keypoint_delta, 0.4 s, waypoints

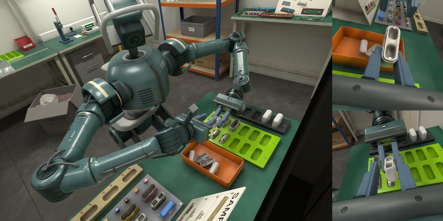R 79 465 489, 64 35 69, 73 0 -68, 30. L 114 527 527, -65 31 -69, -73 1 68, 21. Base. Camera 643, -10 63 77, 99 15 0

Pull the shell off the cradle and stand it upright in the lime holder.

R530518532507500494493500506 L500501500514499486484500514 B500500500
